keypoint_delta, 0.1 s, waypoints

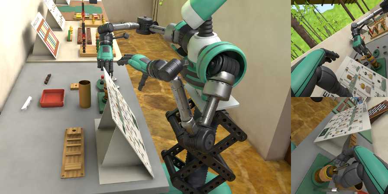R -143 547 1278, 1 100 -1, 13 -1 -99, 27, tips 15 26 125, 24 68 125, 6 68 125, -10 40 66, -21 39 60. L -20 419 982, -40 80 45, 53 60 -59, 96, tips 15 12 123, 21 -106 124, 4 -106 125, -13 -107 122, -28 -104 102. Base. Camera 1536, 3 46 89, 100 -7 0

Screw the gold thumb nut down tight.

R500501500502499488499499512t501507499i500495500m500495500r500500499l500500500 L500499500 B500500500
